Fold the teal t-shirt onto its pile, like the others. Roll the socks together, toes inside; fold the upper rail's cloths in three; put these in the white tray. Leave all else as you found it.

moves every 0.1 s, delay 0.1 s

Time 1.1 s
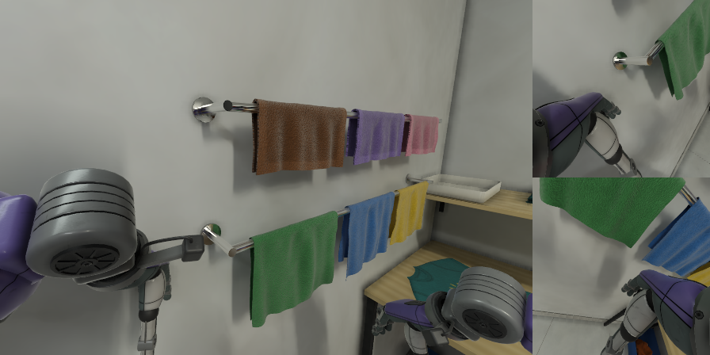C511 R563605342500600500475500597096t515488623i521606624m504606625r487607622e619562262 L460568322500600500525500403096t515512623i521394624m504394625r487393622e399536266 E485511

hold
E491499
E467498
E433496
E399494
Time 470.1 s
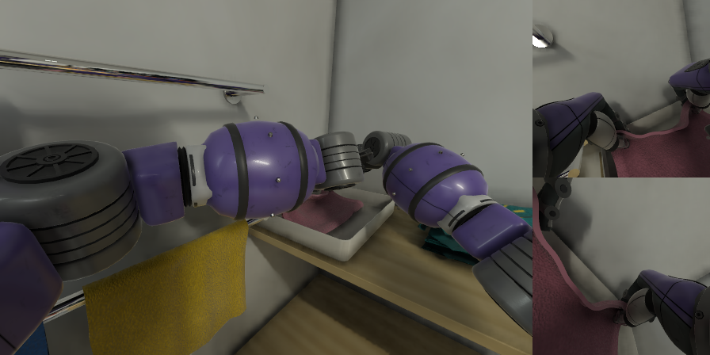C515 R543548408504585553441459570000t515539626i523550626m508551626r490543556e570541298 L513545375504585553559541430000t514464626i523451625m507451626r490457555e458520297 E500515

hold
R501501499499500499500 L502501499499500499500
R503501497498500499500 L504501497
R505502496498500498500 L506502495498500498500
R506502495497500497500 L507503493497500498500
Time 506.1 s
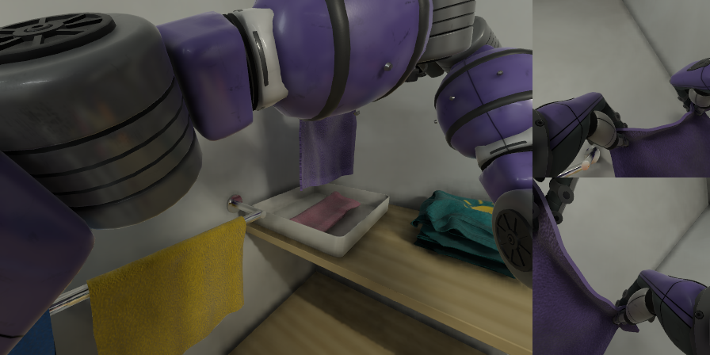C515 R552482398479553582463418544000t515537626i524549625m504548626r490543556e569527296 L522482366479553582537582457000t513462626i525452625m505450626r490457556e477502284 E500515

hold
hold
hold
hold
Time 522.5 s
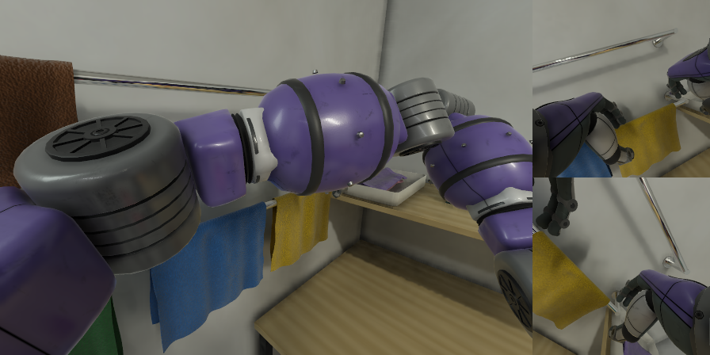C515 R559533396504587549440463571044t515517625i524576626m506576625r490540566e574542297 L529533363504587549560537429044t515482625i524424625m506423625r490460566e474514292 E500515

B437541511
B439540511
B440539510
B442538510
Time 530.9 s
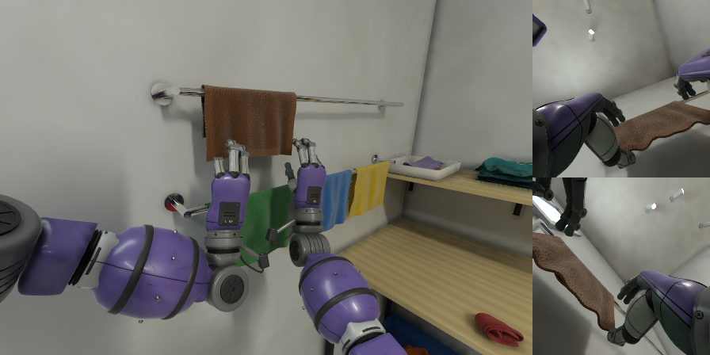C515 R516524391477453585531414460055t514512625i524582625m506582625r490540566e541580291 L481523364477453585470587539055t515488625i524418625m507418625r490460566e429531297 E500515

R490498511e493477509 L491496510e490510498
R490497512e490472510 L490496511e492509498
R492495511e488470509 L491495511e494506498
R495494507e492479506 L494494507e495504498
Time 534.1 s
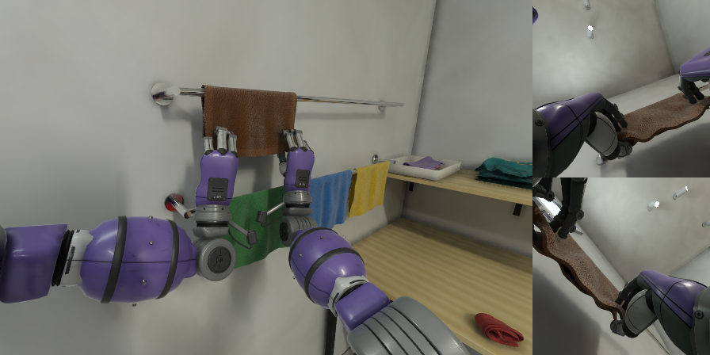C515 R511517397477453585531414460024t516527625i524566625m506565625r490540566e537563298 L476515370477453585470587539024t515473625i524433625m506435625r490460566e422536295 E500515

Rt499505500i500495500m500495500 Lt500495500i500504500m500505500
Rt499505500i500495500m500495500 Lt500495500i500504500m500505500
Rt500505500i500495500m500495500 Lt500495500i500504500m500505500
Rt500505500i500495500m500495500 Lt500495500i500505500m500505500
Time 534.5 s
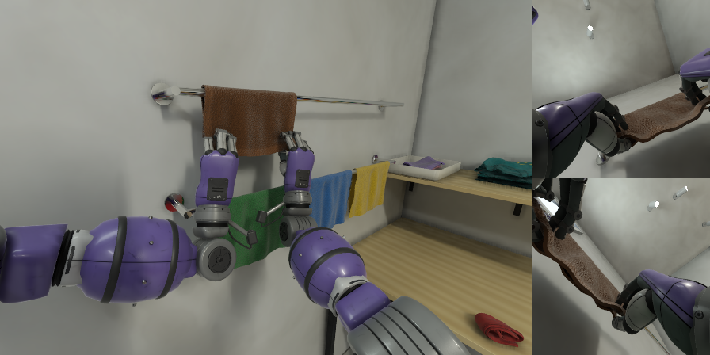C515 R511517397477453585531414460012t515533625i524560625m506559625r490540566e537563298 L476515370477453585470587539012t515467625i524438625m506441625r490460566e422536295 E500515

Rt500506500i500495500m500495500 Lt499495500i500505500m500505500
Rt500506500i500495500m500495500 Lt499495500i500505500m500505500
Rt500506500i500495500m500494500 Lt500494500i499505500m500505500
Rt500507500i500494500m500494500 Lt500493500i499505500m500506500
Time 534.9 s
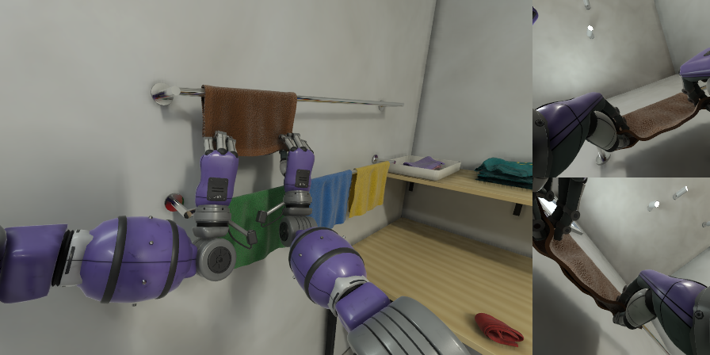C515 R511517397477453585531414460001t515538625i524555626m506554626r490540566e537563298 L476515370477453585470587539002t515462625i524444625m507446626r490460566e422536295 E500515

Rt500508499i500494499m500493499 Lt500492499i500506500m500507499
Rt500505498i499494498m500495498 Lt500496498i500507499
Rt501515496i498492498m499490496r500500499 Lt500496498i500508498m499504498
Rt501522493i497490496m498488494r500500497 Lt500488496i498505498m499507496
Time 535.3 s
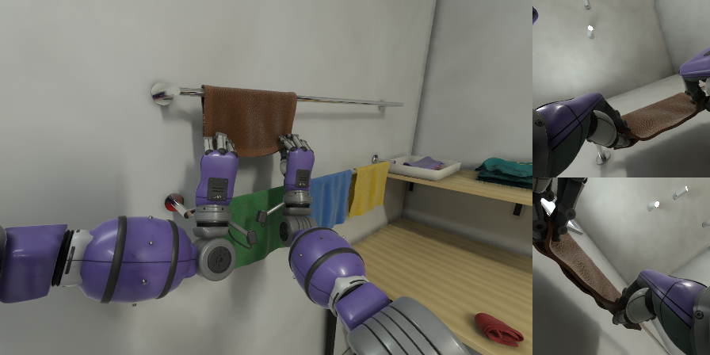C515 R511517397477453585531414460000t515537626i525551626m507552628r490540566e537563298 L476515370477453585470587539001t515464626i525448626m507448627r490460566e422536295 E500515

Rt502527491i496488496m498486493 Lt501480494i497506497m498509495r500500498
Rr500500497 Lt502474491i496508496m498512494r500500497
R499501501r500500497 Lr500500497
Rt502526491 L499500501r500500497
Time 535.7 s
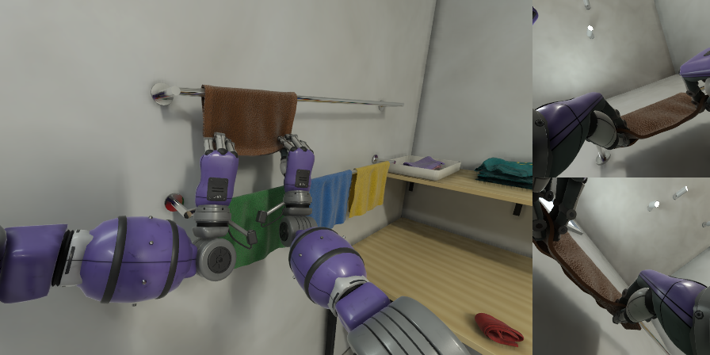C515 R511517397477453585531414460000t515538626i525550626m509552628r490540562e537563298 L476515370477453585470587539000t514461626i524447626m505449627r490460564e422536295 E500515

Rt502527491r500500497e502497501 L499501501i498511496r500500497
R500502500r500501497 L499502501r500500497
L500502500r500500497
R500503501r500501498 L500502500r500499497
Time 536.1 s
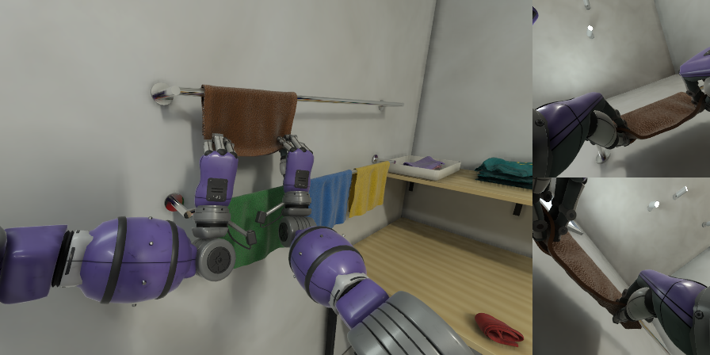C515 R510517397477453585531414460000t515539626i525551626m509552628r490541558e537562298 L475515370477453585470587539000t515461626i524447626m504449627r490460560e422536295 E500515

R499502501r500501498 L500502500
R499502501 L499502501r500499498
Rr500501499 L499502501r500499499
R499502500r500501499e502496501 L500502501r500499499
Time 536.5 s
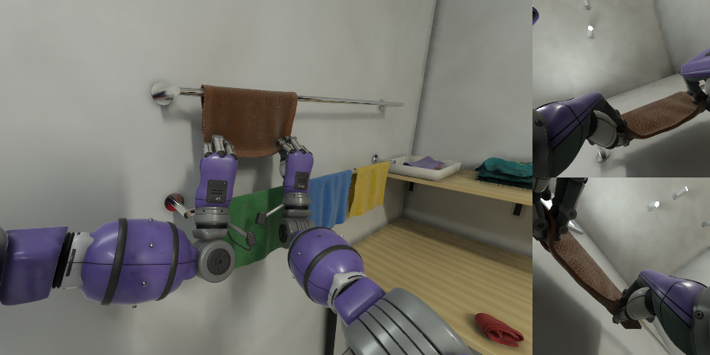C515 R510518398477453585531414460000t515539626i525551626m509552628r490542556e536561298 L475516371477453585470587539000t515461626i524447626m504449627r490459557e422537295 E500515

Re501496501 L500502500r500499499
R501502501 L500502500r500499499
R500502501 L499502501
R499502501 L499502501
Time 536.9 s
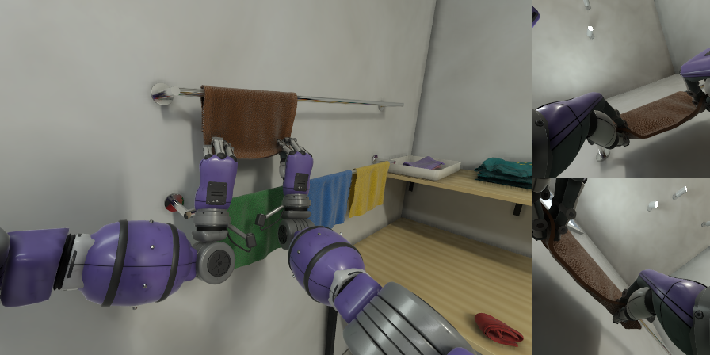C515 R510519398477453585531414460000t515539626i525551626m509552628r490543556e536559298 L475517371477453585470587539000t515461626i524447626m504449627r490457556e422537295 E500515

R498502501 L500502501
L500502501
R499502500 L499502500
R500502500 L499502500
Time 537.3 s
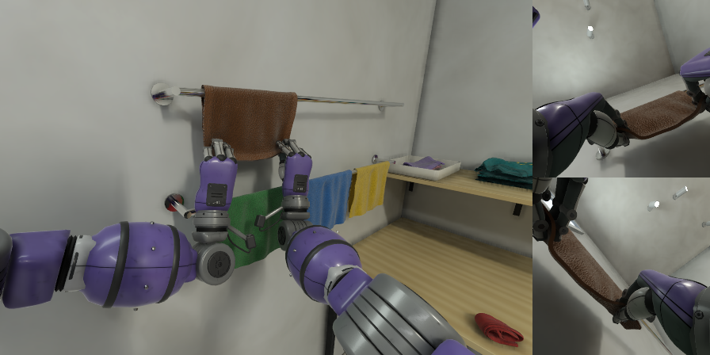C515 R510520398477453585531413460000t515539626i525551626m509552628r490543556e533556298 L475518371477453585470587539000t515461626i524447626m504449627r490457556e423538295 E500515

hold
hold
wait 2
R502497501498500500500 L503497497499500499500
R505492496497500498500 L505493494498500498500
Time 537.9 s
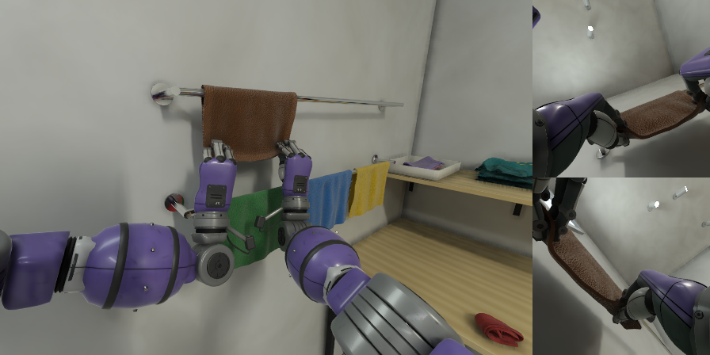C515 R510520398477453585531413460000t515539626i525551626m509552628r490543556e532556298 L475518371477453585470587539000t515461626i524447626m504449627r490457556e423538295 E500515

R510486489496500496500 L509487490496500497500
R512482484495500495500 L511484487494500496500
R510480483494500495500 L511482485494500496500
R510479484494500495500 L510483485494500495500
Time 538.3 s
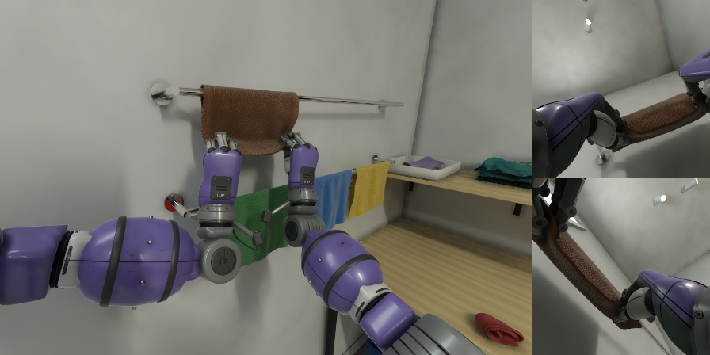C515 R513515395476460588527410466000t515539626i525551626m509552628r490543556e549570296 L478514368475459588473590534000t515461626i524447626m504449627r490457556e422535294 E500515

R510478485495500495500 L510483485494500495500e502487499
R510479486495499495500 L511482486494500495500
R511476485494499495500 L512477485494500495500
R511474485494500496500 L512475485494500495500
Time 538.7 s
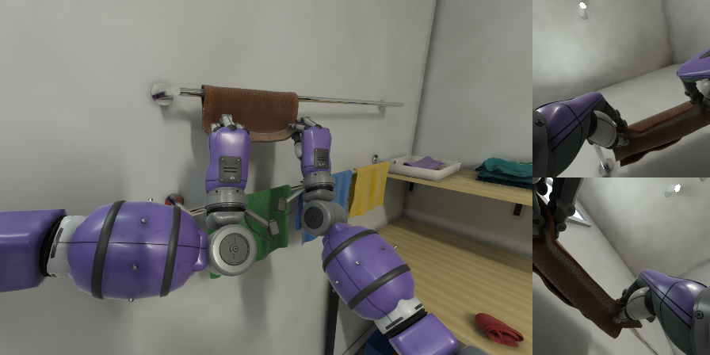C515 R517507389473469591520406474000t515539626i525551626m509552628r490543556e557577293 L482507362473469591480594526000t515461626i524447626m504449627r490457556e422531294 E500515

R510472485494500496500 L511473485494500495500e506484499
R508472485495500495500 L510475487494500496500e507483499
R509472485495500495500 L510473487494500496500e508484499
R511474486494500495500 L511472486494500495500e509483499
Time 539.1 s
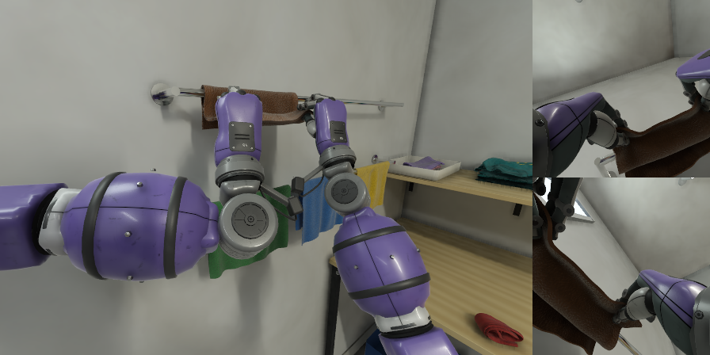C515 R521496383471479593514403482000t515539626i525551626m509552628r490543556e547581291 L487497356471479593486598517000t515461626i524448626m504449627r490457556e425524294 E500515

R512473486493500495500e470481504 L511470485494500495500e511482498
R513474487493500495500e492481508 L512472485494500495500e513483498
R514472487493501496500e506480510 L512471486494500495500e514483498
R513473487493501496500e515480511 L512472487494500495500e516483498
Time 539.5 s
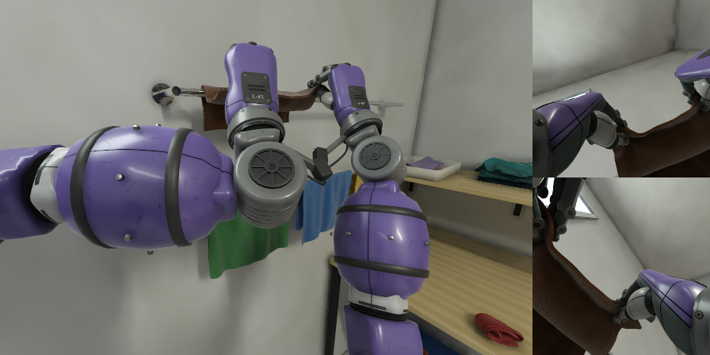C515 R526485377470489595506401491000t515539626i525551626m509552628r490543556e533575293 L491485350470490595493599509000t515461626i524448626m504449627r490457556e430517293 E500515

R513472487494500496500e524478512 L512472487494500496500e517483497
R513473489495500495500e530478511 L514474489495500496500e518484497
R514473490495500495500e535475510 L515474490495500496500e521484497
R515473490494500496500e539472508 L515473490495500496500e522483495
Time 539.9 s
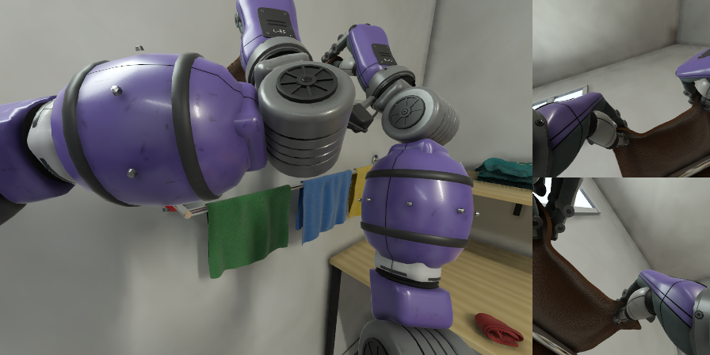C515 R532474372470500595500400500000t515539626i525551626m509552628r490543556e542566297 L497474345469500595500600500000t515461626i524448626m504450627r490457556e437510292 E500515

R515475490494500496500e541471505 L515475490494500496500e522484495
R515474491494500496500e541469502 L515475491494500495500e524484494
R517477495494500495500e535466500 L517476494494500495500
R518482500493500494500 L519482499493500494500
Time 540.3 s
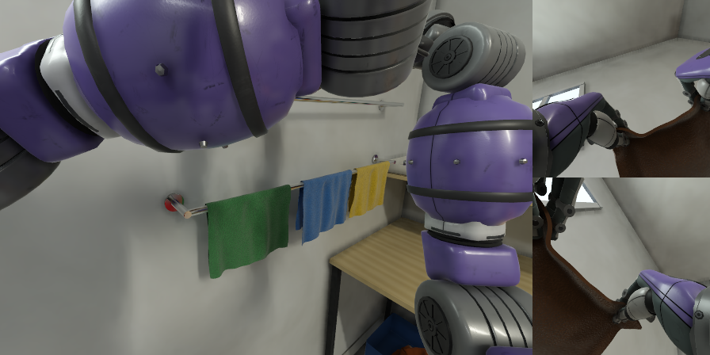C515 R538463368470510595494401508000t515539627i525551626m509552628r490543556e558553300 L503463341470510595507599491000t515461626i524448626m504450627r490457556e446503290 E500515

R516494509492499493500 L518494508492500493500
R513508519491499493500 L516508516492500493500
R511518527491500493500 L514518523492500493500e520507502
R509519528492500493500 L513519524492500493500e516501498
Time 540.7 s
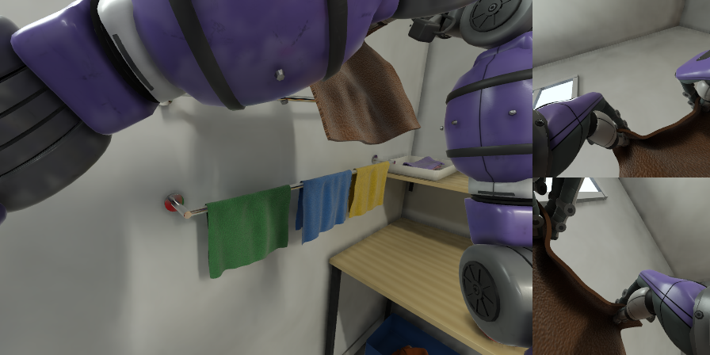C515 R545461371471523593485403520000t515539627i525550626m509552628r490543556e567543299 L511461343471524593516597480000t514461626i524448626m504450627r490457556e458502289 E500515

R509519526493500493500 L512519523493500494500e514497496
R509519526493500493500 L512519522493500494500e515495494
R509520527493500494500 L512520523492500493500e515496493
R509520527492500494500 L512520523492500493500e518497493
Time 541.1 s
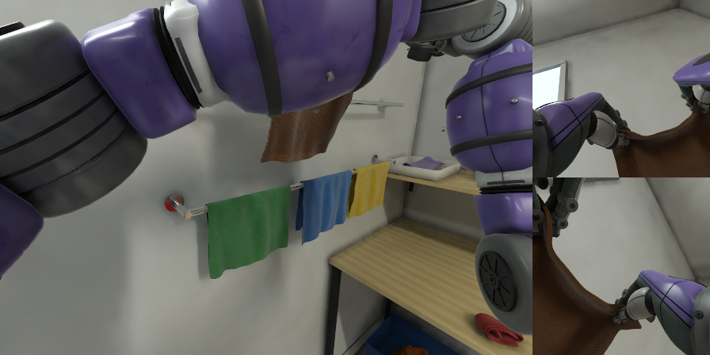C515 R549470383474536590475408530000t515539627i525550626m509552628r490543556e570539298 L516470353473536589525592470000t514461626i524448626m504450627r490457556e465501288 E500515

R509519527492500493500 L513519523493500493500e520497492
R509520527492500493500 L513519522493500494500e522502494
R508516522494500495500 L510515518494501495500e519505498
R506513517495500496500 L508513515495501496500
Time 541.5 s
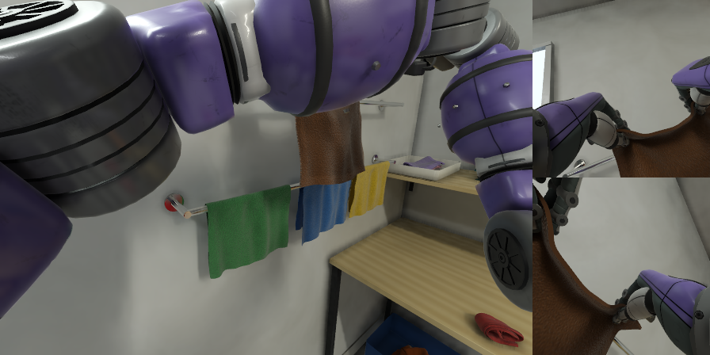C515 R552478394478548585467415540000t515539627i525550626m509552628r490543556e569532297 L521478363477548585534586461000t514461626i524448626m504450627r490457556e474500285 E500515

R502506509 L504507509497500497500
R500502503499500499500
hold
L500500499
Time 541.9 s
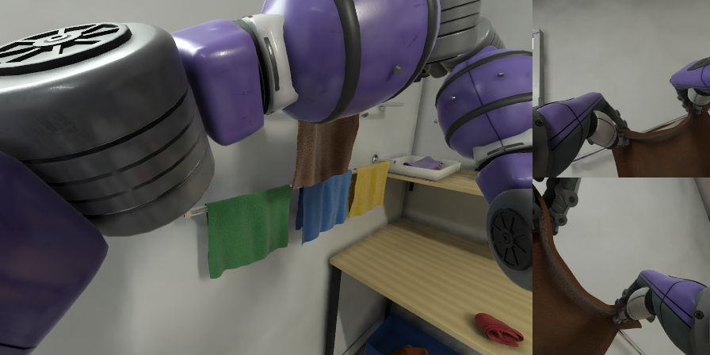C515 R554482398480553582463418544000t515539627i525550626m509552628r490543556e568527297 L524482367480553582537582456000t514462626i524448626m504450626r490457556e479503284 E500515

hold
hold
hold
hold
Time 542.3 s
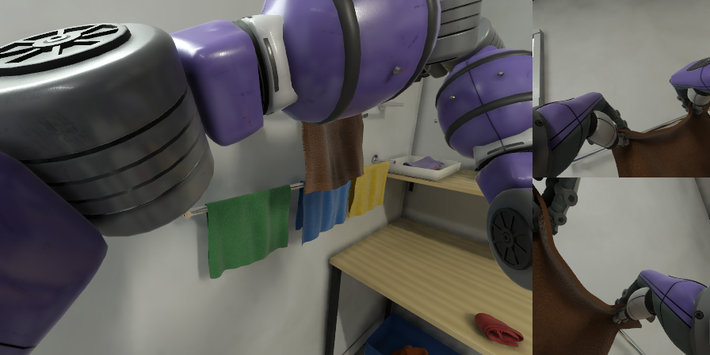C515 R554482398480553582463418544000t515539627i525550626m509552628r490543556e568527297 L524482367480553582537582456000t514462626i524448626m504450626r490457556e478503284 E500515

hold
hold
hold
hold
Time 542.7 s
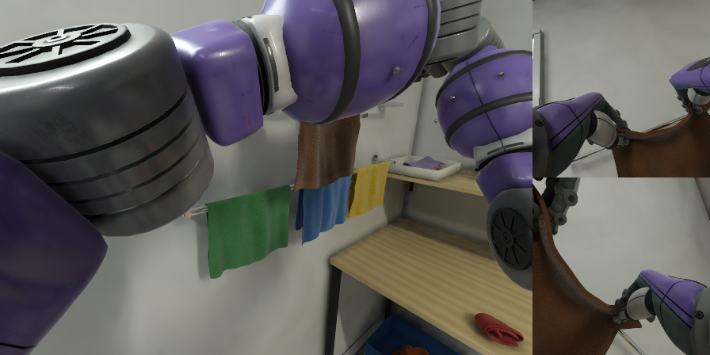C515 R554482398480553582463418544000t515539627i525550626m509552628r490543556e568527297 L524482367480553582537582456000t514462626i524448626m504450626r490457556e478503284 E500515

hold
hold
hold
hold
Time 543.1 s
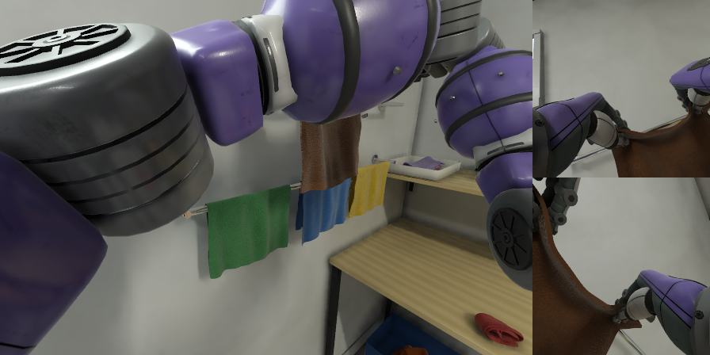C515 R554482398480553582463418544000t515539627i525550626m509552628r490543556e568527297 L524482367480553582537582456000t514462626i524448626m504450626r490457556e478503284 E500515

hold
hold
hold
hold
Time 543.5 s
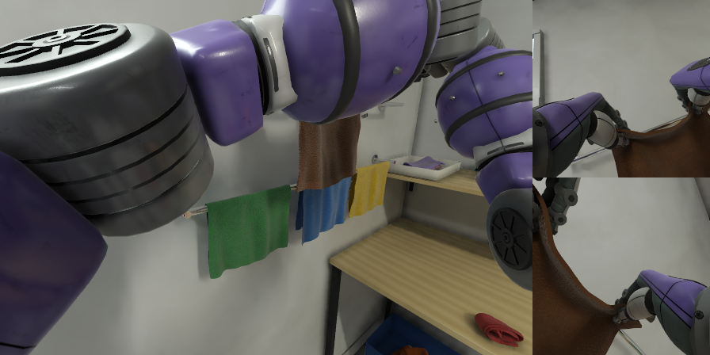C515 R554482398480553582463418544000t515539627i525550626m509552628r490543556e568527297 L524482367480553582537582456000t514462626i524448626m504450626r490457556e478503284 E500515

hold
hold
hold
hold
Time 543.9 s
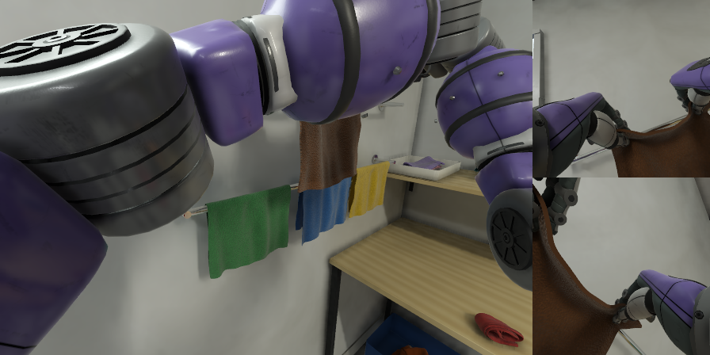C515 R554482398480553582463418544000t515539627i525550626m509552628r490543556e568527297 L524482367480553582537582456000t514462626i524448626m504450626r490457556e478503284 E500515

hold
hold
B503498500
B508495499
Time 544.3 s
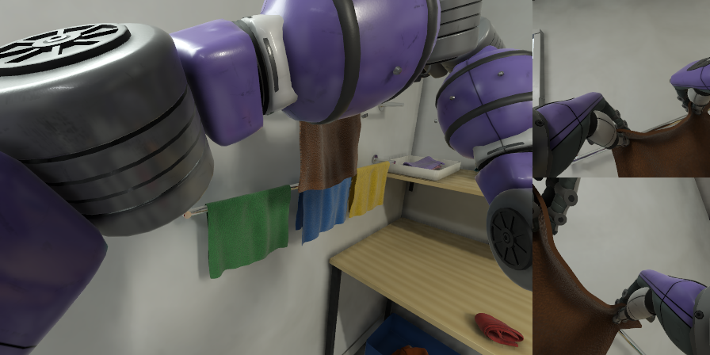C515 R554482398480553582463418544000t515539627i525550626m509552628r490543556e568527297 L524482367480553582537582456000t514462626i524448626m504450626r490457556e478503284 E500515

B513492497
B519488496
B524485496
B530481495
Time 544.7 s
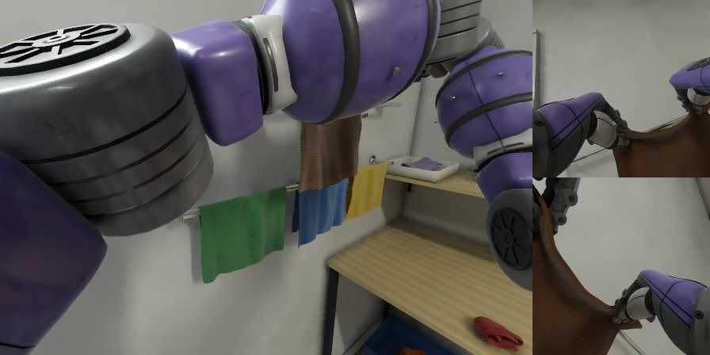C515 R554482398480553582463418544000t515539627i525550626m509552628r490543556e568527297 L524482367480553582537582456000t514462626i524448626m504450626r490457556e479503284 E500515

B534478494
B539475493
B543473493
B547470492
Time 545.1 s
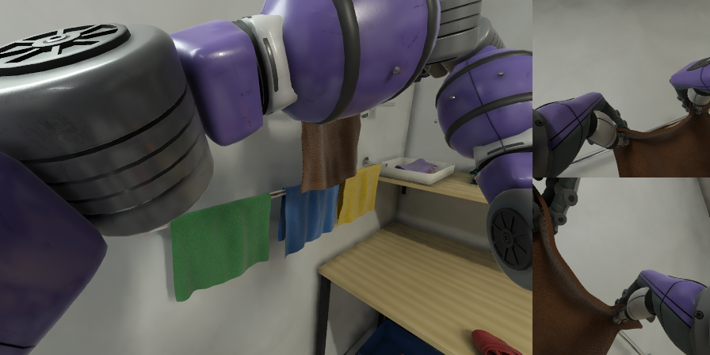C515 R554482398480553582463418544000t515539627i525550626m509552628r490543556e568527297 L524482367480553582537582456000t514462626i524448626m504450626r490457556e478503284 E500515

B551468491
B553466490
B557464490
B558462490
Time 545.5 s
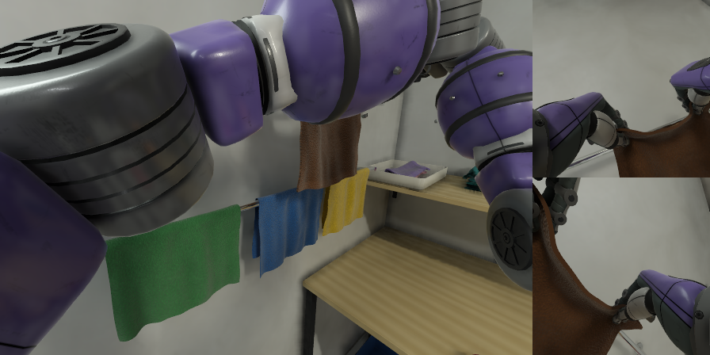C515 R554482398480553582463418544000t515539627i525550626m509552628r490543556e569527297 L524482366480553582537582456000t514462626i524448626m504450626r490457556e479503284 E500515

B562460489
B562460489
B564459489
B564459489
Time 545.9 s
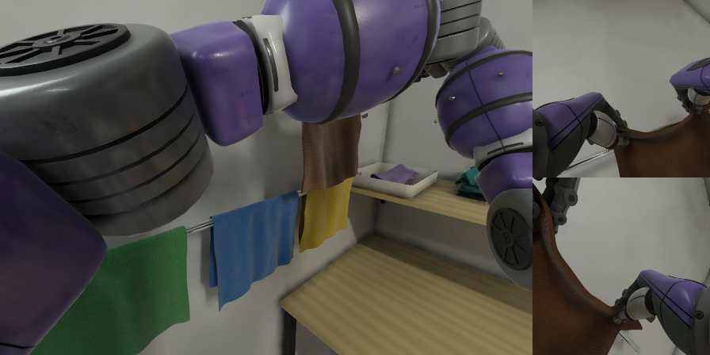C515 R554482398480553582463418544000t515539627i525550626m509552628r490543556e568527297 L524482367480553582537582456000t514462626i524448626m504450626r490457556e478503284 E500515

B564459489
B564459489
B563460489
B561461489
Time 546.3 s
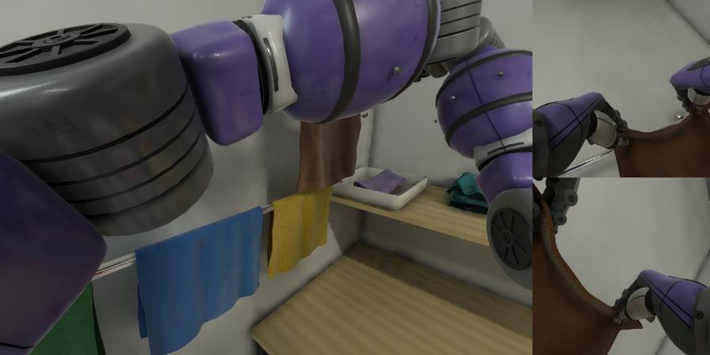C515 R554482398480553582463418544000t515539627i525550626m509552628r490543556e568527297 L524482366480553582537582456000t514462626i524448626m504450626r490457556e479503284 E500515

B559462489
B557463490
B555465491
B552467491
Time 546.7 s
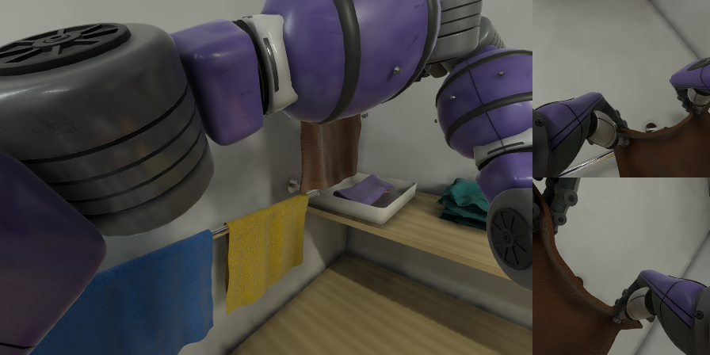C515 R554482398480553582463418544000t515539627i525550626m509552628r490543556e568527297 L524482367480553582537582456000t514462626i524448626m504450626r490457556e478503284 E500515

B546471492
B543473492
B539475493
B534478494
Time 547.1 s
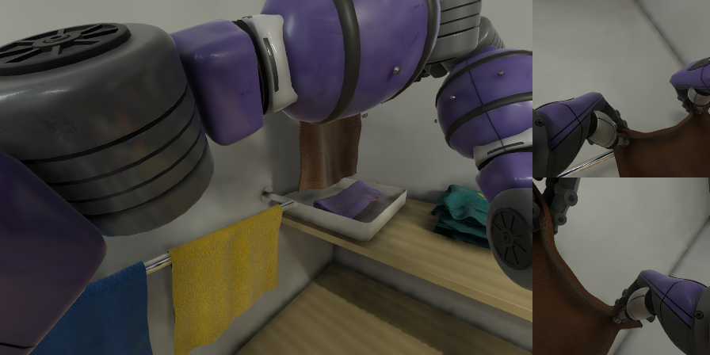C515 R554482398480553582463418544000t515539627i525550626m509552628r490543556e568527296 L524482367480553582537582456000t514462626i524448626m504450626r490457556e478503284 E500515

B529481495
B524485496
B519488497
B514492497
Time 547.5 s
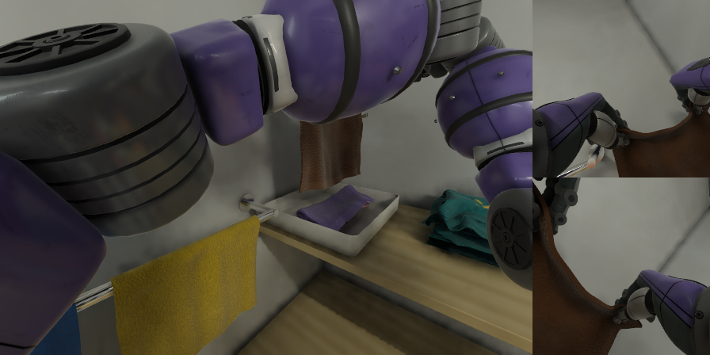C515 R554483398480553582463418544000t515539627i525550626m509552628r490543556e568527296 L524482367479553582537582456000t514462626i524448626m504450626r490457556e478503284 E500515

B508495498
hold
hold
hold
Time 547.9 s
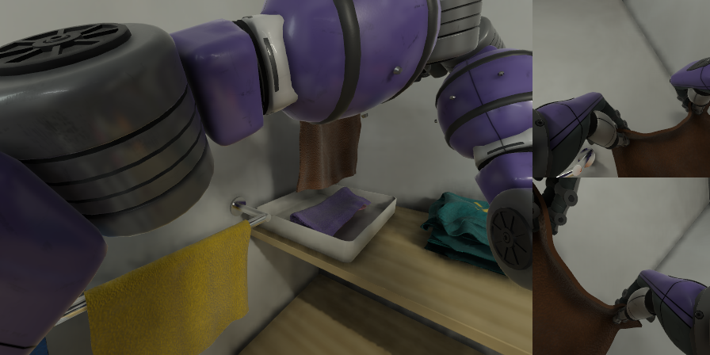C515 R554482398480553582463418544000t515539627i525550626m509552628r490543556e568527296 L524482367479553582537582456000t514462626i524448626m504450626r490457556e478503284 E500515

hold
hold
hold
hold
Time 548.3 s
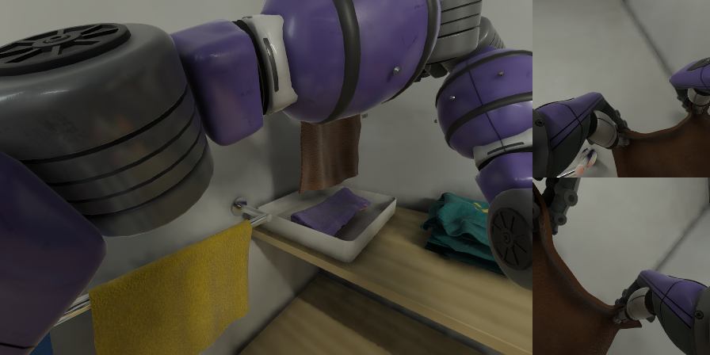C515 R554482398480553582463418544000t515539627i525550626m509552628r490543556e568527297 L524482367480553582537582456000t514462626i524448626m504450626r490457556e478503284 E500515

hold
hold
hold
hold
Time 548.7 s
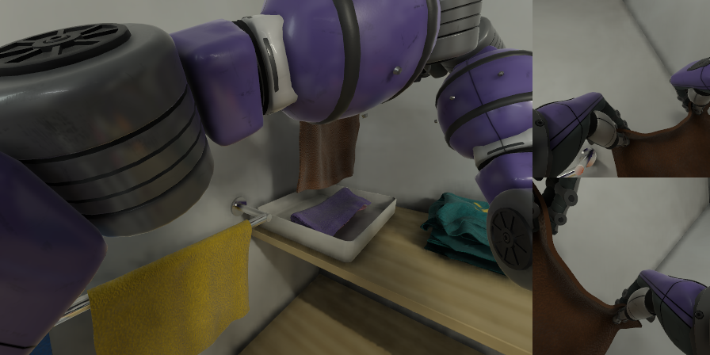C515 R554482398480553582463418544000t515539627i525550626m509552628r490543556e568527297 L524482367480553582537582456000t514462626i524448626m504450626r490457556e478503284 E500515

hold
hold
hold
hold
